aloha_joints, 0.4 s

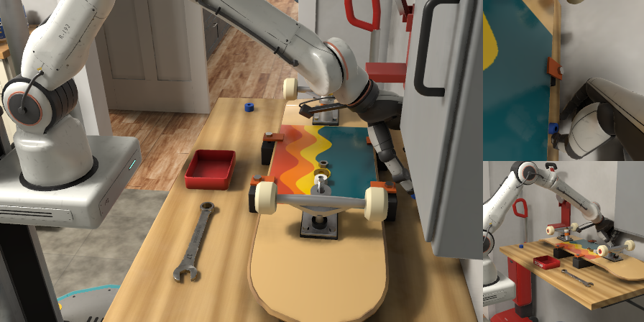R joints 3 32 92 43 16 -109, 826 -18 35, 41 -39 -82, 66 75 -3, 18, tips 21 39 177, 21 94 178, 9 62 106, -14 57 94, -30 55 85. Torso joints 492. Base. Camera 647 -903 573, -16 85 -50, 99 16 -4
[0.050, 0.560, 1.597, 0.744, 0.278, -1.911, 0.13, 0.021, 0.039, 0.177, 0.021, 0.094, 0.178, 0.009, 0.062, 0.106, -0.014, 0.057, 0.094, -0.030, 0.055, 0.085, 0.492, 0.000, 0.000, 0.000]

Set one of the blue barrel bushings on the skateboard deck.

[0.058, 0.582, 1.608, 0.875, 0.259, -2.041, 0.13, 0.021, 0.039, 0.176, 0.021, 0.094, 0.178, 0.009, 0.062, 0.106, -0.014, 0.057, 0.094, -0.030, 0.055, 0.085, 0.492, 0.000, 0.000, 0.000]
